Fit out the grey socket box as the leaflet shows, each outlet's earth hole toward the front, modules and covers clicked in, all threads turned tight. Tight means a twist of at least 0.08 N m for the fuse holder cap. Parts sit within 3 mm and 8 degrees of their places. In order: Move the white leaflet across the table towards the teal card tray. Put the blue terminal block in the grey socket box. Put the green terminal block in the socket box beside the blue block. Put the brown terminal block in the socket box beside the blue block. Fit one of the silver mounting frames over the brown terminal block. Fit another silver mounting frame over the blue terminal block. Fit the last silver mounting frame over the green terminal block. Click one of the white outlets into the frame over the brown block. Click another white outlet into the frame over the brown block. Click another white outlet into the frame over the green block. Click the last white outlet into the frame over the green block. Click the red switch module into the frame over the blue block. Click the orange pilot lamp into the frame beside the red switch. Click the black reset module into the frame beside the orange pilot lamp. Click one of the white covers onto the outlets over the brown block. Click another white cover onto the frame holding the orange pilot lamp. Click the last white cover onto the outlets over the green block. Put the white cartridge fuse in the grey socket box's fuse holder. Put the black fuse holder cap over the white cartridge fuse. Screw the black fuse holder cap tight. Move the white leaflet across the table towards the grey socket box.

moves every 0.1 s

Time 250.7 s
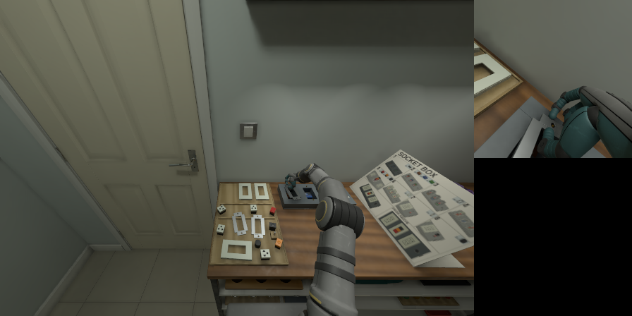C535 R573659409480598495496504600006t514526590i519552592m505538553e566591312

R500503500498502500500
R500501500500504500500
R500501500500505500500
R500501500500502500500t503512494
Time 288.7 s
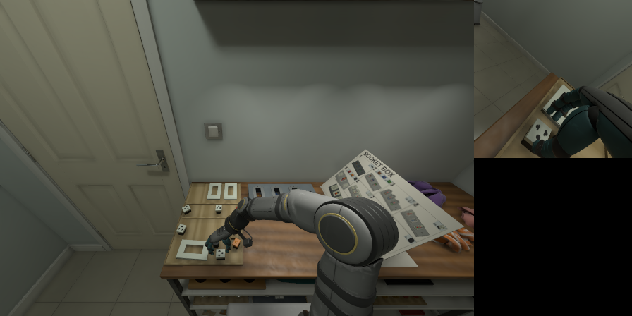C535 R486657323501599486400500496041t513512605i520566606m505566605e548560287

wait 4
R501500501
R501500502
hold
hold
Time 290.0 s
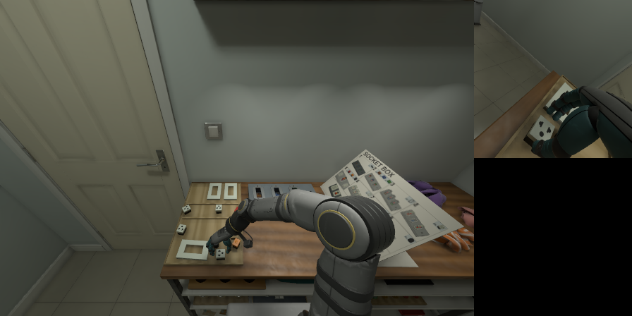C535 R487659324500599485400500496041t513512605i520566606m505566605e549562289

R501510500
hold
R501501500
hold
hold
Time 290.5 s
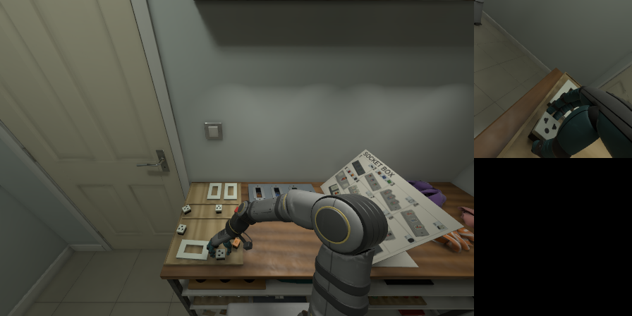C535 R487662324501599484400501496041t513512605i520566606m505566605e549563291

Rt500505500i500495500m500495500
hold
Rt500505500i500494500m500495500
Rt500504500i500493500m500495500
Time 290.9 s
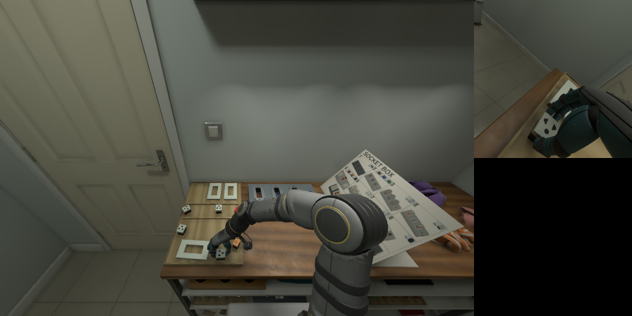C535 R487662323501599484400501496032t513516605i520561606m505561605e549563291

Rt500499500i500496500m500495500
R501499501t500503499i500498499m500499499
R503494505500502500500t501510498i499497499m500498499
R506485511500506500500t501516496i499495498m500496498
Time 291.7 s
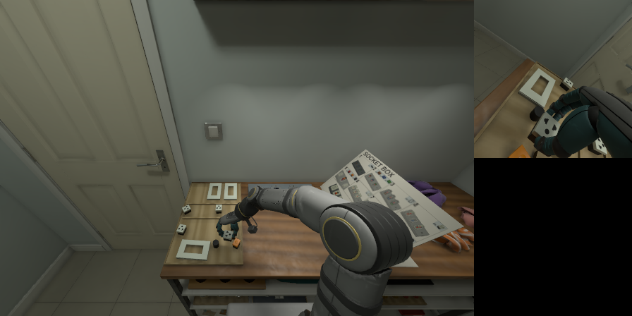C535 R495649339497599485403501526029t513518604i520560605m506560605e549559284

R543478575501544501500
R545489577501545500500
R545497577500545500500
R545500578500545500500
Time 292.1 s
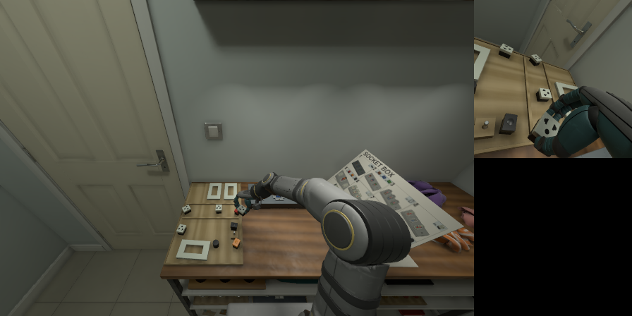C535 R510645364489599488429501570029t513518604i520560605m506560605e551560286

R545501578501546500500
R544501577501546499500
R542501573501544499500
R538502567501540499500
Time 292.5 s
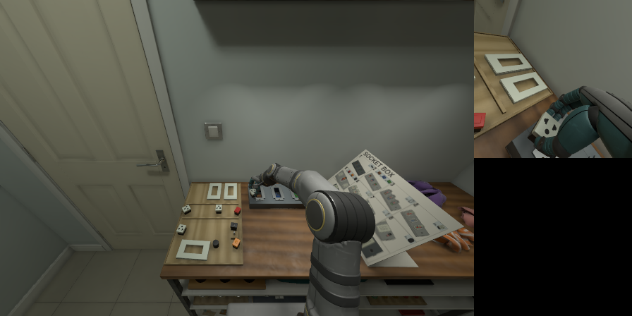C535 R524645390485599494474501597029t513518604i520560605m506560605e548566296

R529510553502531499500
R520518537502521499500
R511517520501512499500
hold
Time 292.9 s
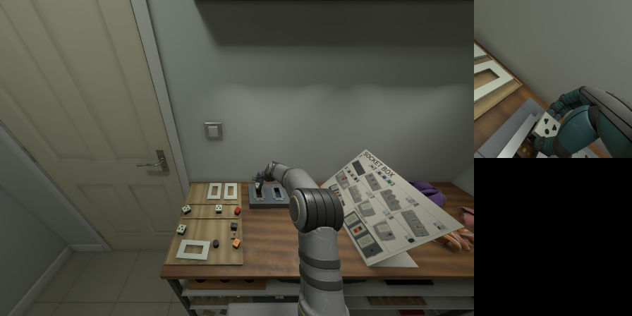C535 R531650402484599499499501600029t513518604i520560605m506560605e543572304

R501503502
hold
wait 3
R500500499
hold
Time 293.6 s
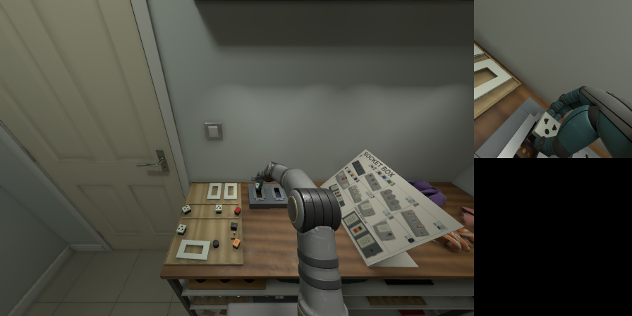C535 R531650402485599499499500600029t513518604i520560605m506560605e543573305

hold
hold
R500503500500500499500
R500507500499500498500
R500510500
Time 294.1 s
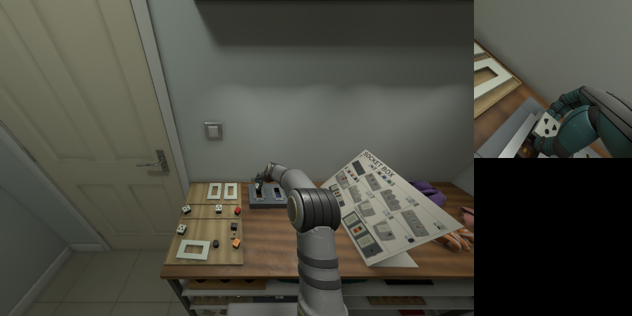C535 R531651402486599499499501600029t513518604i520560605m506560605e542573305

R501511500
R501510500
R501510500
R501508500
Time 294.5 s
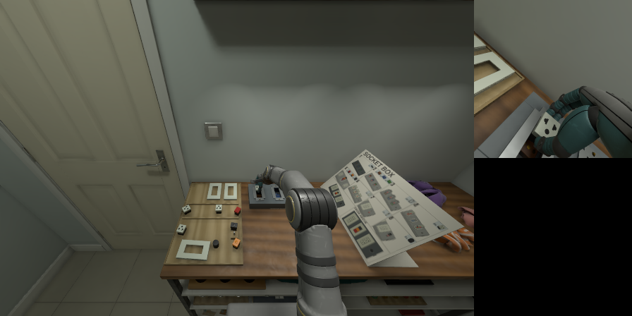C535 R531655402487599499499501600029t513518604i520560605m506560605e542574306

R501506500
hold
hold
hold
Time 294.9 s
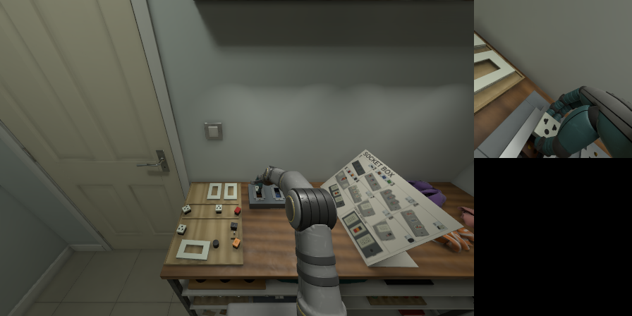C535 R531656403487599499499501600029t513517604i520559605m506559604e542575307

Rt501507499i500497500m499497500
Rt500501500i500500501m500500501
R501502499t500499500i500501500m500501500
R501500500499500500500t500499500i500502499m500502500
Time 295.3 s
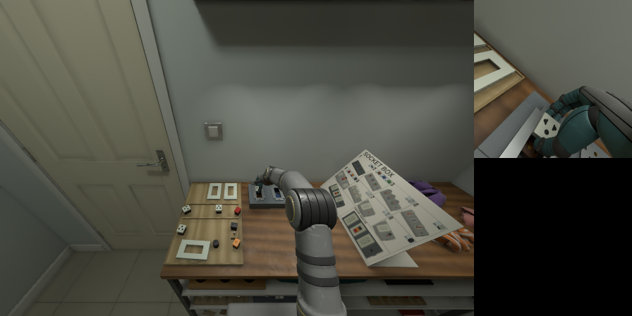C535 R531656403487599499499500600031t512516604i520560606m506560604e542574307

R501496500t500498500i500502499m500503500
R500491500t500497500i500503500m500504501
R500488499
R500489497500500498500i500503500
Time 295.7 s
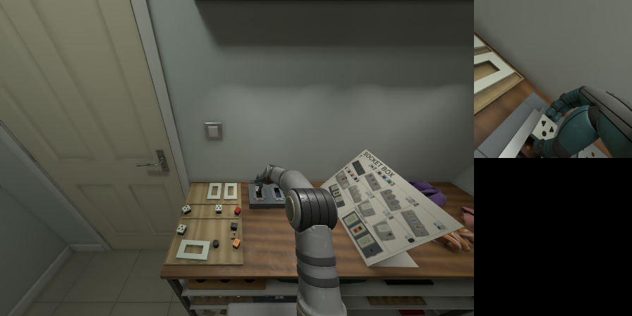C535 R531654402487599499499501600036t512514604i520563605m506563604e542574306

R500493490500500494500i500502500m500501500
R499496483501500491500m500501500
R499499481501500490500
R499501484501500492500
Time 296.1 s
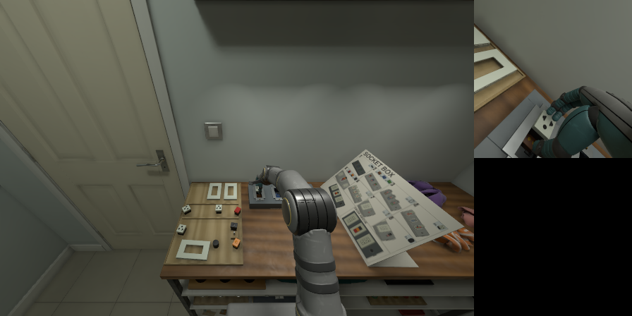C535 R531652399494600499499501600039t512513604i520565605m506565605e538570302

R500506491500500495500
R501510496500500497500
R501511499
R501511499m499501501
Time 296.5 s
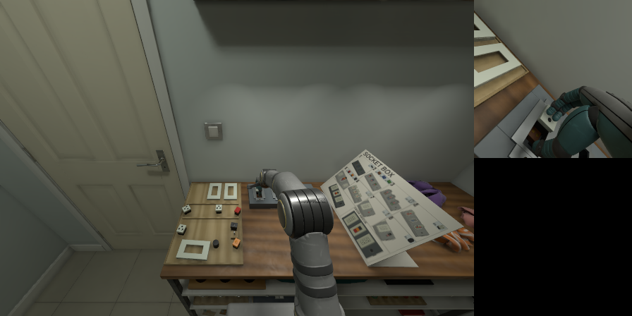C535 R531653396500600501499499600039t512513604i520565605m506564604e536569301

R501511499
Rm499502501
Ri500502501m500502502
hold
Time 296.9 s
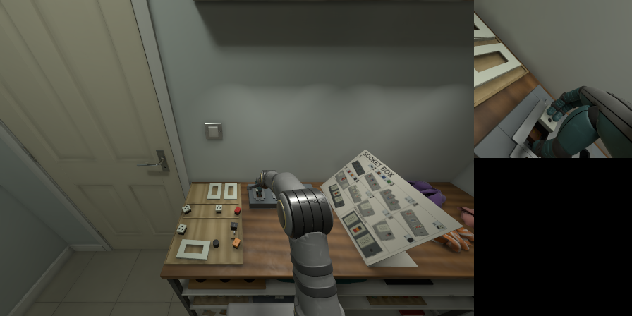C535 R531654396500600502499498600039t512513604i520565605m505564604e535569301

Ri501502501m500503502
hold
R501506499t501503500i500499500m500500501
R501497500t501508500i500497500m500497500
R497485499497499500500t501512498i500494499m499495499
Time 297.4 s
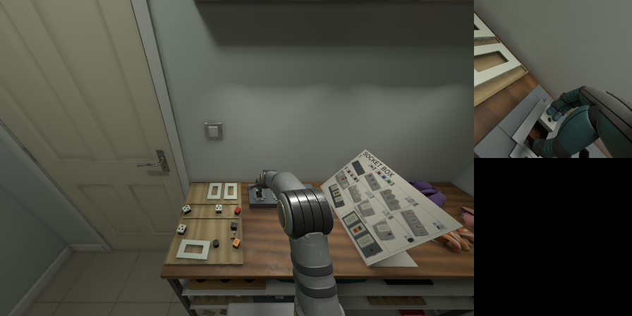C535 R531653396500600502499498600037t513515604i520565605m506565605e535569301

R490470497498498500500t500499500i500499500m500499500
R474464494499495500500
R455473489499491500500m500503501
R436486486499487500500
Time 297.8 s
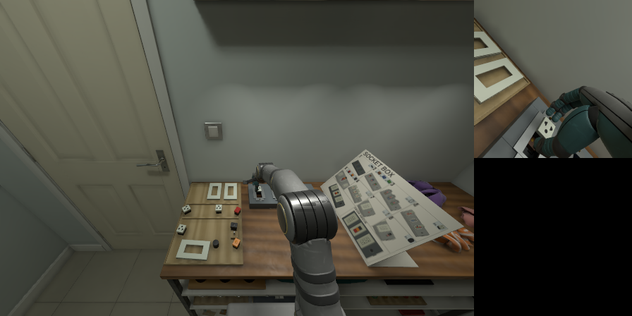C535 R523644394500600500494500600035t513516604i520563605m506563605e534566296

R424494483500485500500
R417498482500484500500
R415500481500483500500
R414500480500483501500
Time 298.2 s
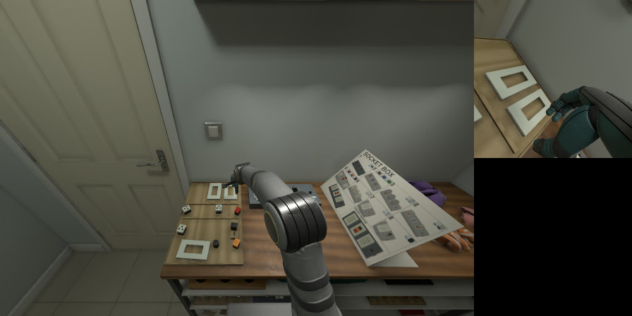C535 R497642388501600500476500597036t513515604i520564605m505564605e527566294

R414500480500483501500
R414503480500483501500
R414509481500483500500
R417520482500483500500
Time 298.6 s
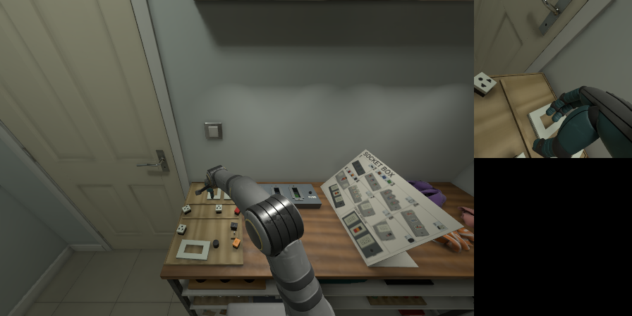C535 R467644381500600500457500590036t513515604i520564605m505564605e518570295

R421532482500484500500
R434537485500487501500
R451533488500490501500
R471522493
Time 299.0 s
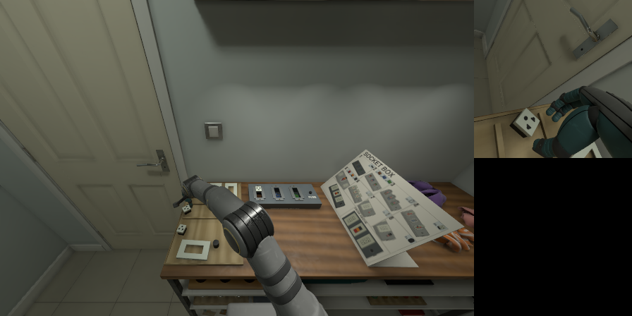C535 R443654376501600499443501582037t513515604i520564605m505564605e508581299

R487511497500497501500
hold
hold
hold
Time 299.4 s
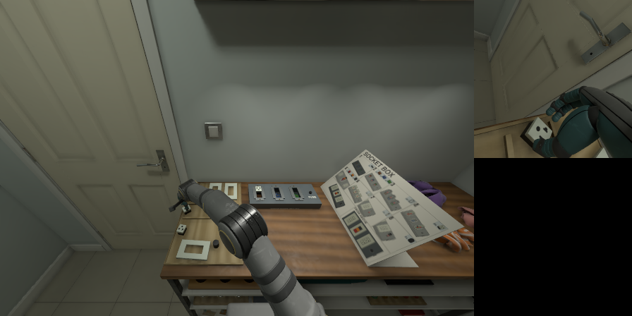C535 R440657375500600500441500581037t513515604i520564605m505564605e506584300

hold
hold
R502499501
hold
hold
R501499500
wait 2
R501504500
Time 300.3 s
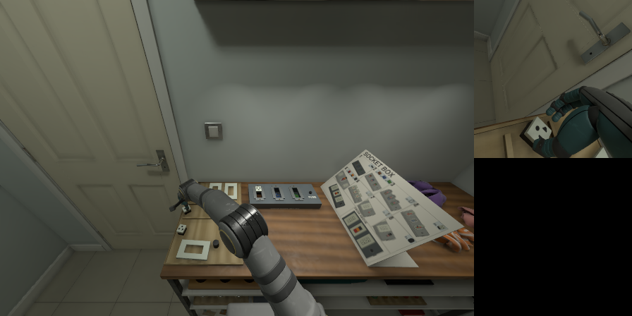C535 R440657375500600500441500581037t513515604i520564605m505564605e506583300

R502509500
R502513499
R502513499
R501508500
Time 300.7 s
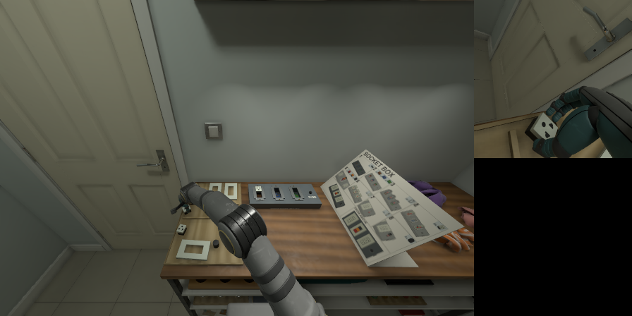C535 R440661375500600499441501581037t513515604i520564605m505564605e506584301

R501504500
hold
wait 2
Rt500503500i500497500m500497500
R501500500t500505500i500495500m500495500
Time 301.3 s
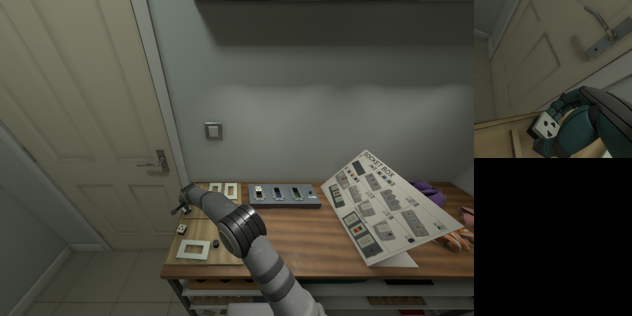C535 R440662375500600500441500581034t513516604i520562605m505563605e505585301

Rt500505500m500495500
R501499500t500505500i500495500m500495500
R501499500t500501500i500495500m500494500
Rt500502500i500499500m500498500
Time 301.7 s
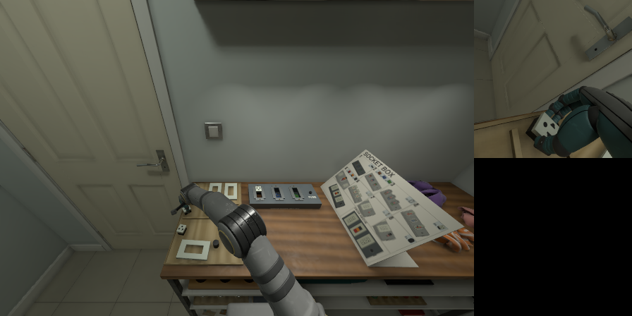C535 R440662375500600500441500581027t513518605i520558606m505558606e505585301

R502495501501499500500t501508498i499498499m500497498
R504487501t501515497i499496499m500496498
R514473503500496500500m500495498
R528462505500492500500t501514497i500493499m500493498
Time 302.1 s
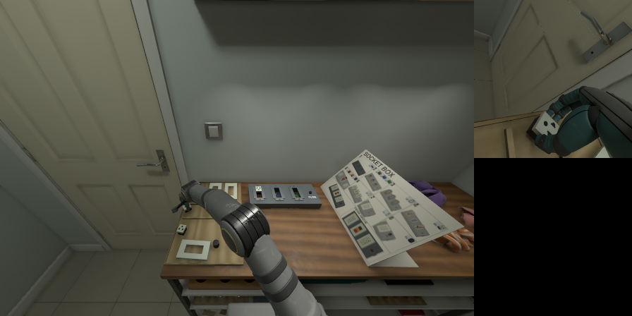C535 R443657375500600500439500579025t513520604i520559605m505558605e507583300

R548456510500486500500
R564457513500481500500i499492498
R576467515499478500500
R581479516499476500500
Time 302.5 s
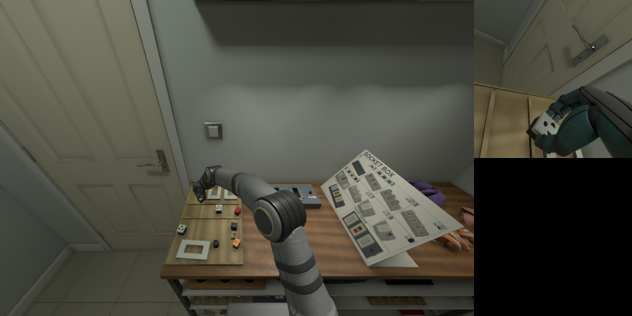C535 R463644380500600500424500565025t513520604i520558605m506558605e524574303

R583490517499475500500
R584496517499475500500
R585498517500475501500
R585499517500475501500
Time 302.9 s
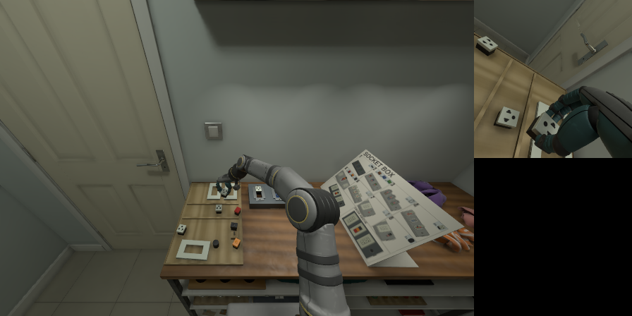C535 R491643385500600501408500540025t513520604i520558605m506558605e544575307

R585499517499475501500
R584500517499475500500
R580501516499476500500
R572503514500478500500
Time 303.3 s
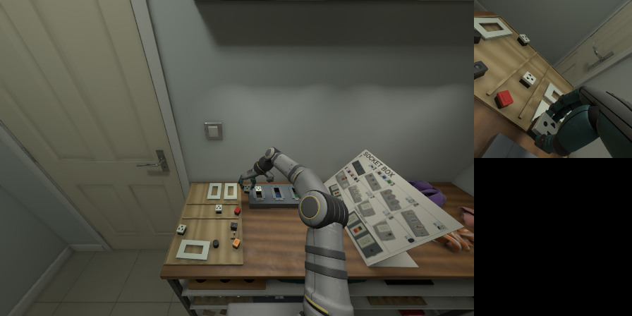C535 R518642391500600500401500512025t513520604i520558605m506558605e555585313

R556511511499484500500
R539519507499489499500
R521518503499494499500
hold
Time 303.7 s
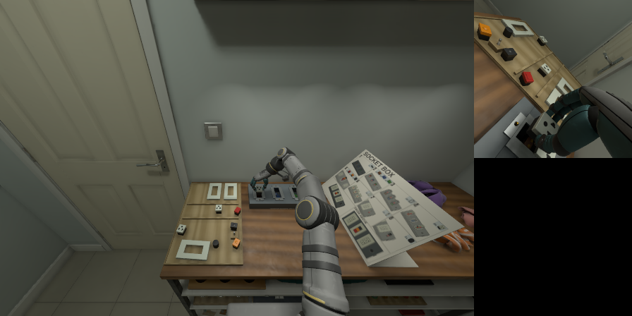C535 R531647393500600500400500499025t513520604i520558605m506558605e557597318

hold
hold
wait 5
R500505500499500501500
R500511500498499501500
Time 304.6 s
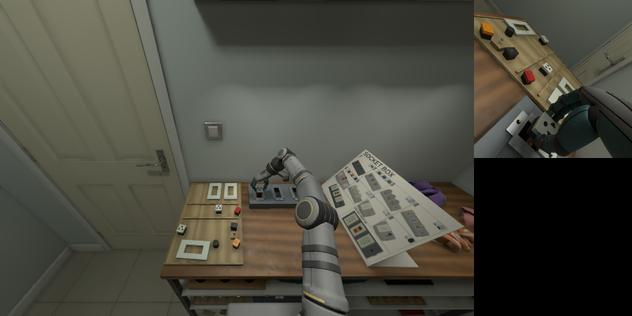C535 R531648393500600500400500499025t513520604i520558605m506558605e557598319

R500515500
R500515500
R500513500
R501513499500500501500
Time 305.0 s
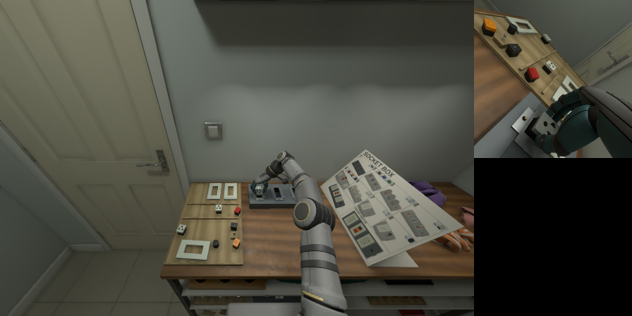C535 R531653393499600498400499498025t513520604i520558605m506558605e557601320

R501510499
R500507500
R500503500
hold
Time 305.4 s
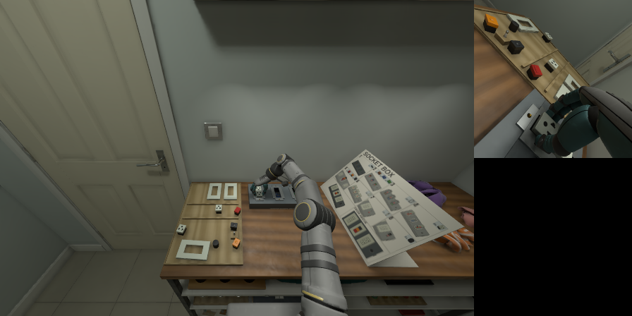C535 R531656393499600498400499498025t513520605i520558605m506558605e557602320

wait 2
Rt500507498i500497499m500497499
R500500500t500499500i500499500m500499500
Ri500501500m500501500
R501498500t500499500i500502500m500502500
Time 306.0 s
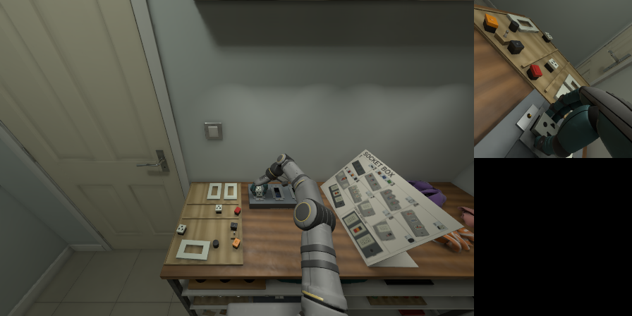C535 R531656393499600498400499498028t513518605i520559605m506559605e557602320

R501493500t500499500i500503500m500503500
R501488500t500498500i500503500m500503500
R503487500t500496500i500504500m500504500
R507492500500500499500t500497500
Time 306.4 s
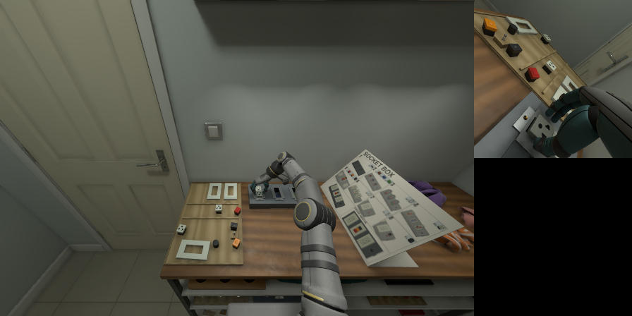C535 R531652393499600498400499498034t513515604i520563605m506563606e557601320

R514497500501500499500
R519500500502500499500
R517504499502500499500
R510508499
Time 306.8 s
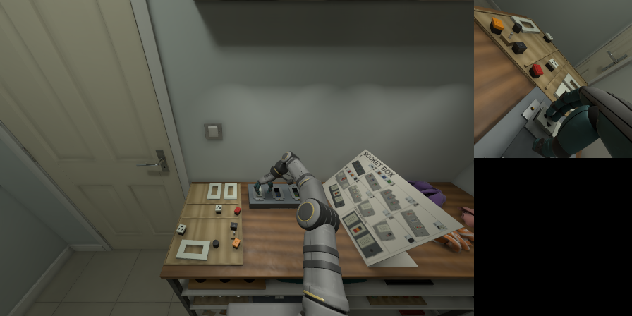C535 R536652393500600500400500498036t513515604i520564605m506564606e559600319

R503511500
R501511500
hold
hold
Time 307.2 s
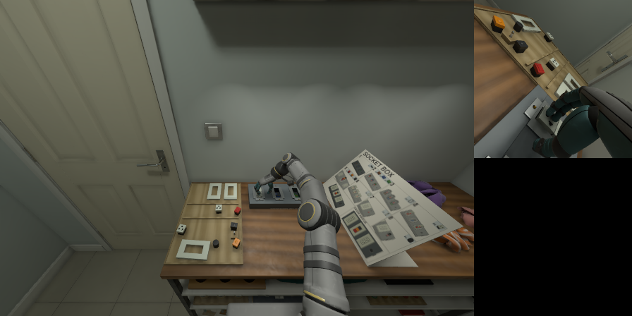C535 R537654394499600501400499498036t513515604i520563605m506563605e560601320

hold
R501502500m500501501
R500493500
R493477497i500501501
R481462493499500499500
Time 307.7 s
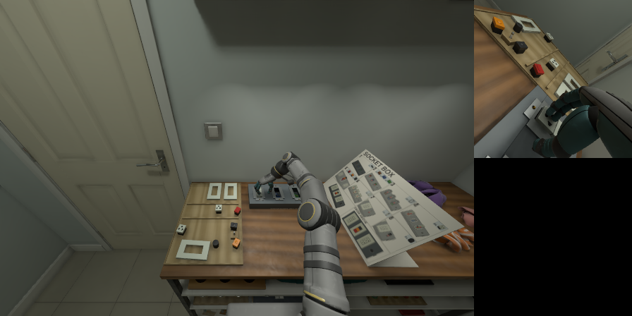C535 R537653393499600500400499498037t513514604i520564605m506564605e559600319

R462460488497500500500
R444470484495500500500
R428485481494500500500
R419496478494500500500
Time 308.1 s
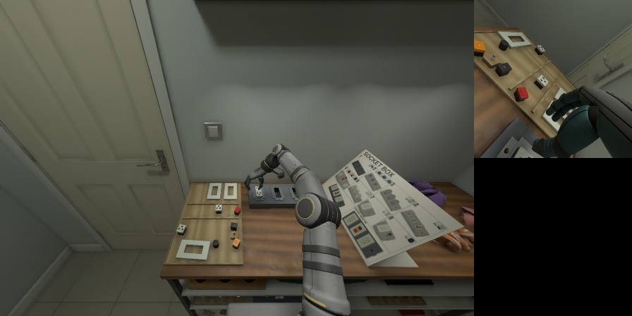C535 R520641388500600495400500498037t513514604i520564606m506565606e554590316

R415510476494500500500i500500499
R416522476494500500500
R424534478494500500500
R436540481495500500500
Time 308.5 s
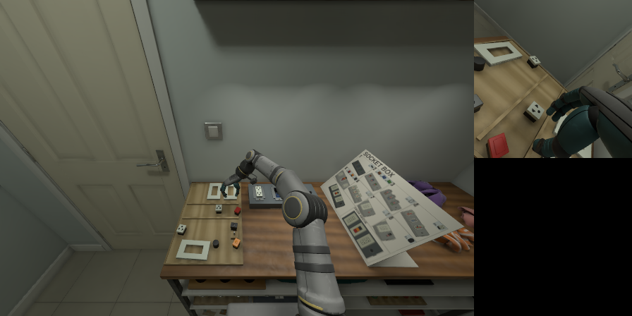C535 R492646380501599488400501498037t513514604i520564605m506565606e545589317

R456536487
R474527492498500501500
R489515497
hold
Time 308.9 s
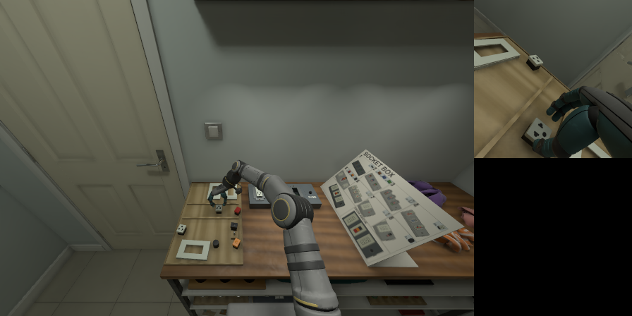C535 R480657376501599485400500498037t513514604i520564605m506565606e539593319

R500501500
hold
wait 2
R501504500
R501509500
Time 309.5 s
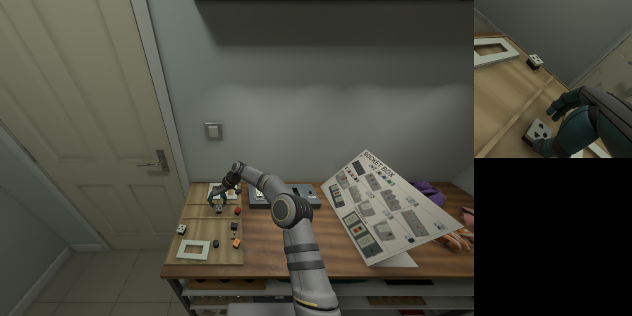C535 R480657376500599485400500498037t513514604i520564605m506565606e539593319

R502513499
R502513499
R502509500
R501505500
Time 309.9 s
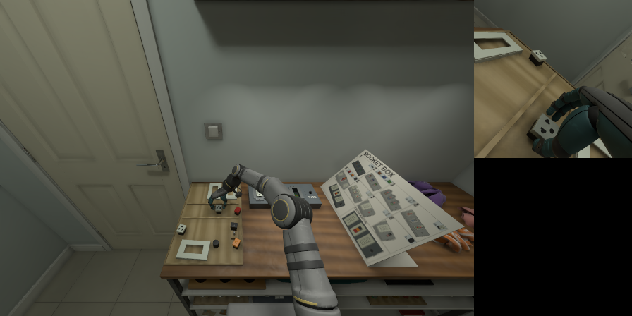C535 R480662376500599485400500498037t513514604i520564605m506565606e540595319

hold
hold
hold
Rt500503500i500498500m500496499
R501500500t500505500i500496500m500494499
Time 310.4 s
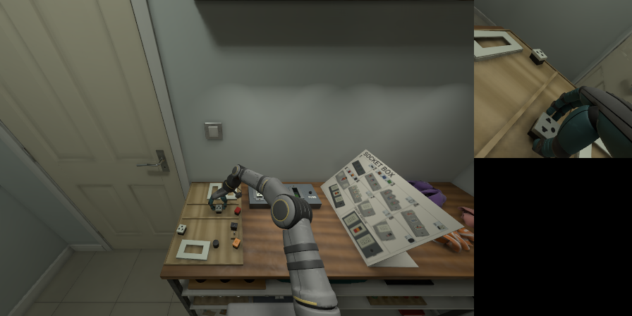C535 R480662376500599485400500498036t513515604i520564605m506564605e540595319

Rt500505500
R501499500t500505500i500496500m500495500
R500499500t500504500i500496500m500496500
R501499500t500499500i500496500m500501500
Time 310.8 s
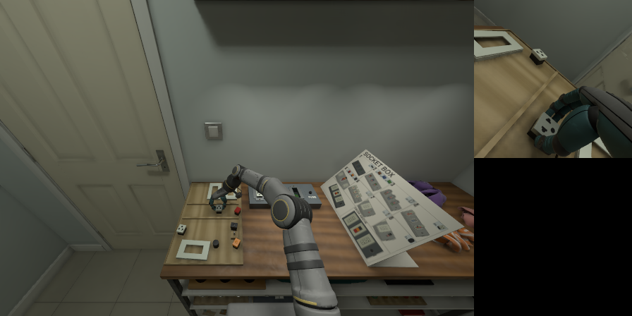C535 R480662376500599485400500498027t513519605i520559605m506559605e540595319

R503494503500504500500t500501500i500501500m500499500
R508487507500510500500t500507499i500499500m500497499
R515472514501520500500t501513497i500497499m500494498
R523461521501530500500t501515496i499494499m499493498
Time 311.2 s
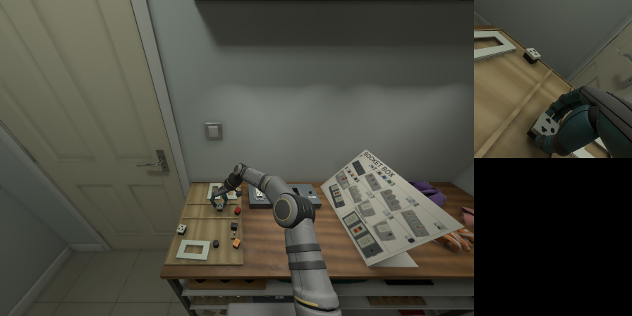C535 R482659378499599485400500508026t513520605i520559605m506559605e541592318

R532458526500539500500
R538464530500544500500i499493499m499492498
R543476531500547500500
R546487531500548500500
